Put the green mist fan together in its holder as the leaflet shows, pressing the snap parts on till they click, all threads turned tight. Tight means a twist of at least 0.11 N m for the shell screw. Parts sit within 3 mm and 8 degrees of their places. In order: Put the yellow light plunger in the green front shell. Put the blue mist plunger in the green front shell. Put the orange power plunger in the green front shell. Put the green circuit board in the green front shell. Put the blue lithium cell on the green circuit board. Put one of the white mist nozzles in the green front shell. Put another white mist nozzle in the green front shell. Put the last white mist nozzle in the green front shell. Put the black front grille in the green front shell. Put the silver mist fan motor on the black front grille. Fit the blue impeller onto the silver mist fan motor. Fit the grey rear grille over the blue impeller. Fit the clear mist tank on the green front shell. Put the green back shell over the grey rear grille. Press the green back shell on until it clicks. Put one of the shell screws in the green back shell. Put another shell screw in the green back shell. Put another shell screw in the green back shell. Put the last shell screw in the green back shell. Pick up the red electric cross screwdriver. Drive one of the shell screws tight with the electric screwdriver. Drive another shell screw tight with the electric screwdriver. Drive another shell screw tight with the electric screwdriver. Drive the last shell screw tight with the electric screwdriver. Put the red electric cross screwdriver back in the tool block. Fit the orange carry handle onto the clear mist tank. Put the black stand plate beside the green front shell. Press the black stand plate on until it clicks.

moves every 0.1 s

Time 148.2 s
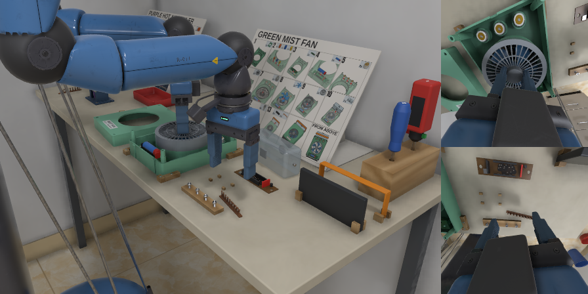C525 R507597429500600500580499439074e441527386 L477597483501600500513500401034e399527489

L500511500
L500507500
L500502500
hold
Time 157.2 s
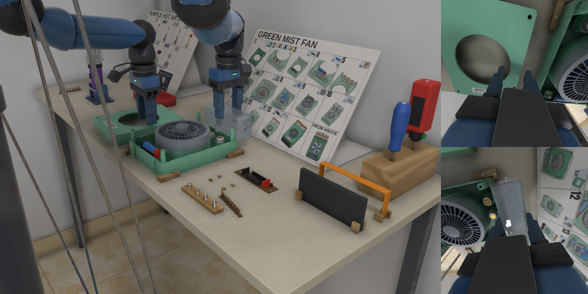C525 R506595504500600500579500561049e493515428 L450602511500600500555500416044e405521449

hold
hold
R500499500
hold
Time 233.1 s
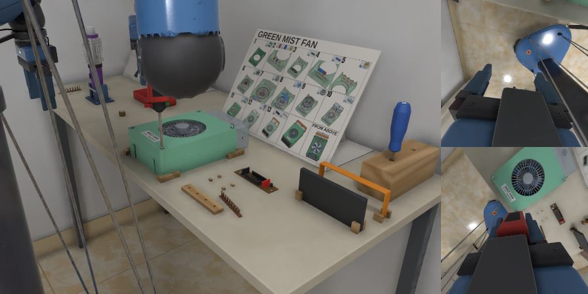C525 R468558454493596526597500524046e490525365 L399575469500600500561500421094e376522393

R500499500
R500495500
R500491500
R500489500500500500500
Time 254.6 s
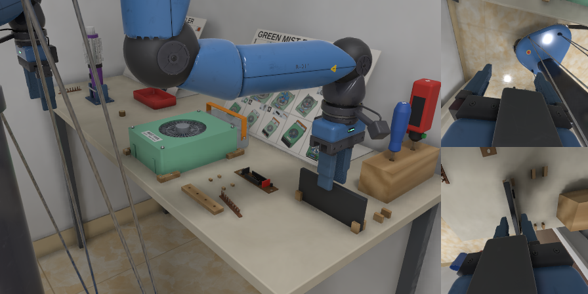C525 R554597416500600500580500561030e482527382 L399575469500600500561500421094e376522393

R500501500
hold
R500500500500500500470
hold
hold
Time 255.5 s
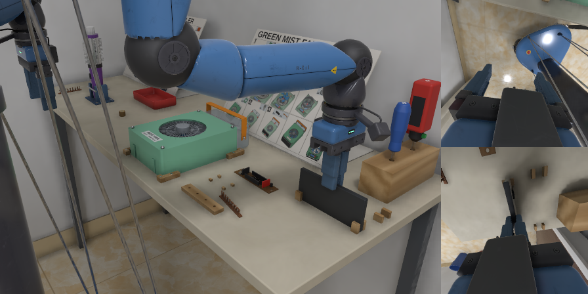C525 R554598416500600500580500561009e482527382 L399575469500600500561500421094e376522393

hold
R500497500
R500486500
R499475501
R495475506
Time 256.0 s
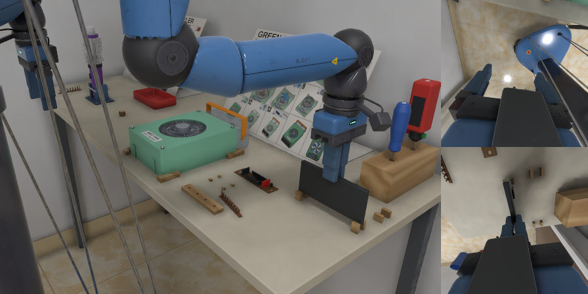C525 R554592416500600500580500561009e482527382 L399575469500600500561500421094e376522393

R489481512
R478483522
R468483530
R462484532
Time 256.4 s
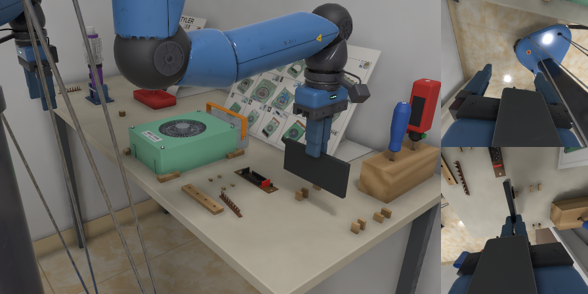C525 R545583425501600499580500561009e479527379 L399575469500600500561500421094e376522393

R458485530
R454488526
R451490522
R448491516
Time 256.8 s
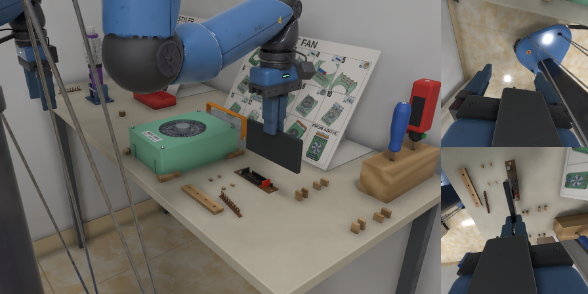C525 R525578437501600499579500561009e478526373 L399575469500600500561500421094e376522393

R446492512
R446494509
R446495506
R445495506500501501500
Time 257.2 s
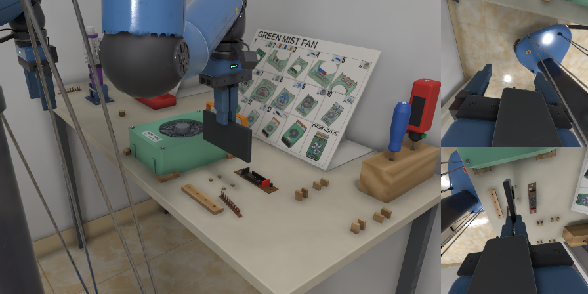C525 R501575441501600500579499561009e481525364 L399575469500600500561500421094e376522393

R445495507
R446494510
R447494514
R449494519
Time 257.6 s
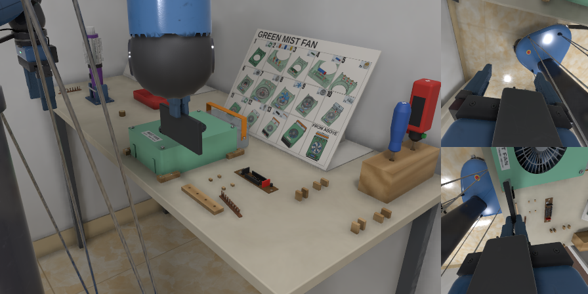C525 R477572445501600500580499560009e488526367 L399574469500600500561500421094e376522393

R452494525
R456498529
R461504530
R470513527
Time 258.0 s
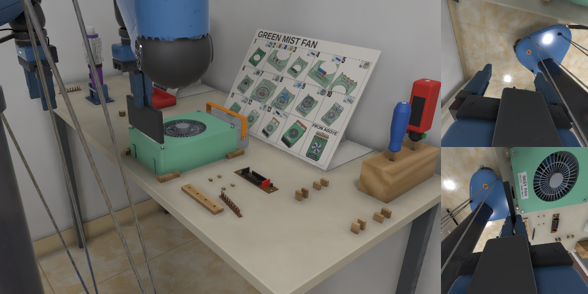C525 R458572457501600499580500560009e485527384 L399575469500600500561500421094e376522393

R480521521
R489526514501500501500
R495527507
R498518502
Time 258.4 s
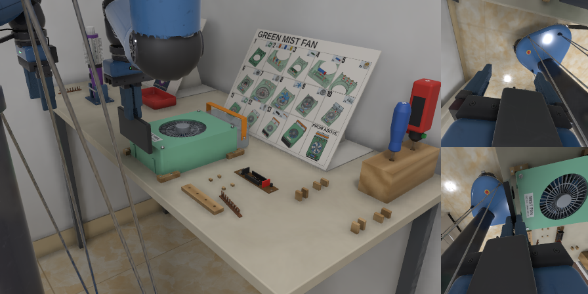C525 R452583463500600499580500560009e483527390 L399575469500600500561500421094e376522393

hold
hold
hold
R504502502
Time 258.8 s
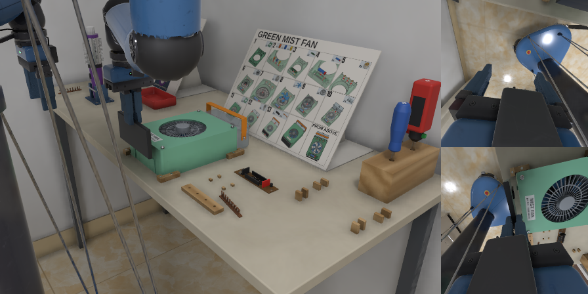C525 R452584463500600500580500560009e483527390 L399575469500600500561500421094e376522393

R507504504501500500500
R505503504
R503502501
R501506500
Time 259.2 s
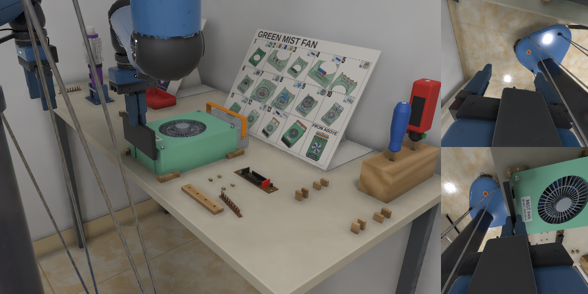C525 R454586465500600501580500560009e483527390 L399575469500600500561500421094e376522393

R500510500
R500510500
R500508500
R500505500
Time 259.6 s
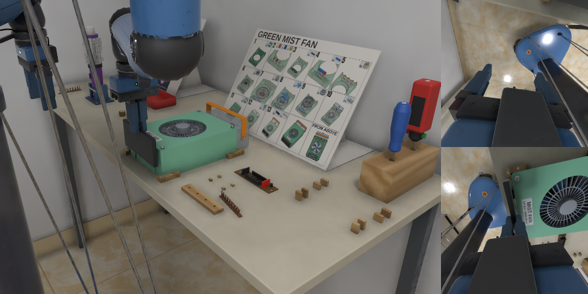C525 R454590465500600500580500560009e483527390 L399575469500600500561500421094e376522393

hold
hold
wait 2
R500504500
R500509500
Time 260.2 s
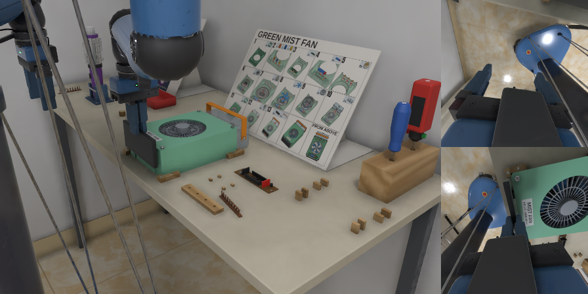C525 R454591465500600501580500560009e483527390 L399575469500600500561500421094e376522393

R500511500
R500509500
R500505500
hold
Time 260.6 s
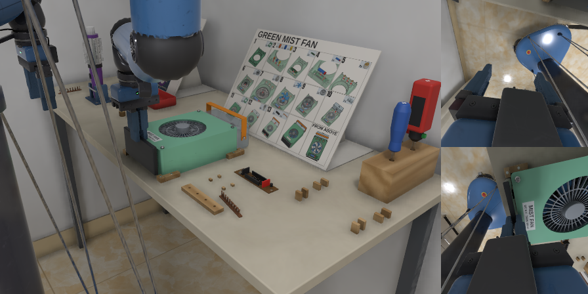C525 R454595465500600501580500560009e483527391 L399575469500600500561500421094e376522393

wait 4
R500500499
hold
hold
hold
R500500500500500500510
R500500500500500500506
hold
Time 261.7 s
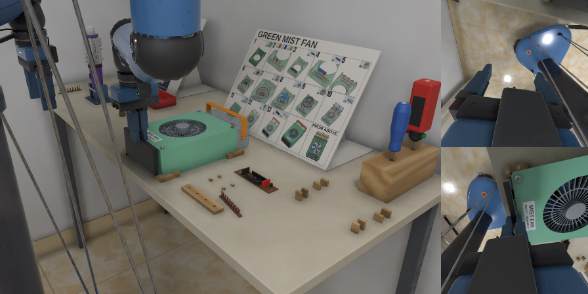C525 R454595464500600501580500560009e483527390 L399575469500600500561500421094e376522393

hold
hold
hold
R497499498
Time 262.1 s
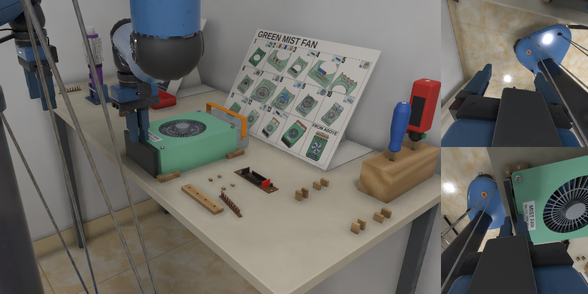C525 R454595464500600501580500560015e483527390 L399575469500600500561500421094e376522393

R492497495
R492498494499500500500
R496503497
R499505500
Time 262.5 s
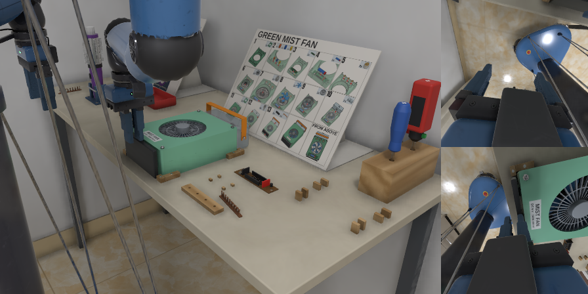C525 R451595463500600500580500560015e483527390 L399575469500600500561500421094e376522393

R500503500
hold
hold
R500507500
R500511500
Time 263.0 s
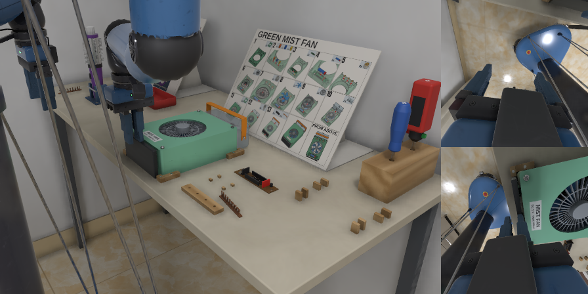C525 R451596463500600500580500560015e483527390 L399574469500600500561500421094e376522393

R500512500
R500512500
hold
hold
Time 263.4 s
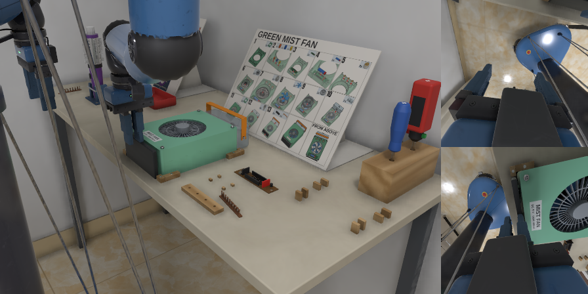C525 R451596463501600501580499560015e482527391 L399574468500600500561500421094e376522393

R501507500
R501502500
R500501500
hold
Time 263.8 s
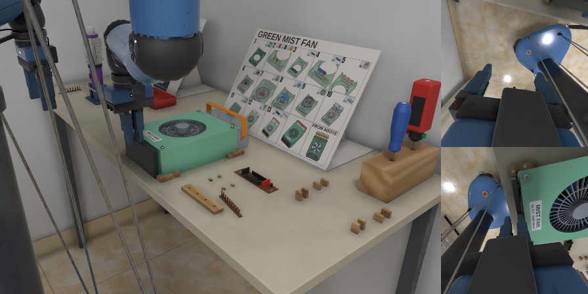C525 R451596463501600500580500560015e483527390 L399575469500600500561500421094e376522393

hold
hold
R500496500
R501489499
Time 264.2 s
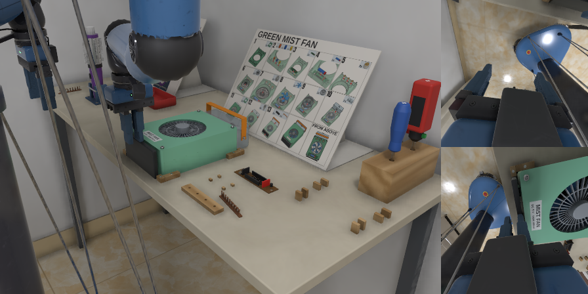C525 R451595463500600500580500560015e483527390 L399574469500600500561500421094e376522393

R501478496
R501470491
R502466483
R502464476500500500540
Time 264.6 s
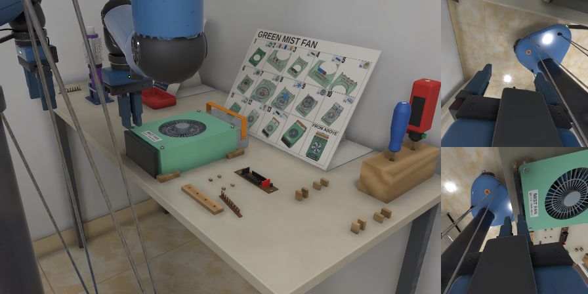C525 R451583459500600500580500560015e485527386 L399575469500600500561500421094e376522393

R503465474500500500540
R503468478500500500540
R502479485499500500540
R501489491499500500537
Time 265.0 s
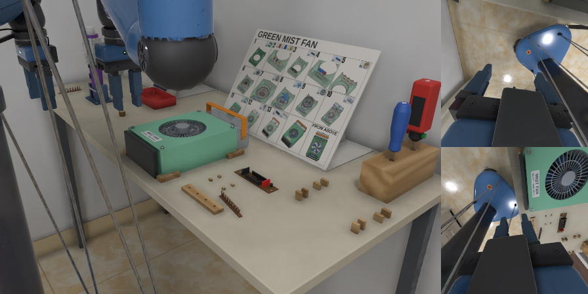C525 R453570449500600501580500560038e488527379 L399574469500600500561500421094e376522393

R500496495
hold
R500500500
hold
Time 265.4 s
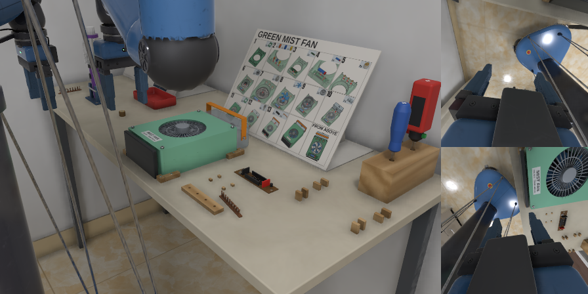C525 R453569448500600500580500560060e488527379 L399575469500600500561500421094e376522393

hold
hold
hold
hold
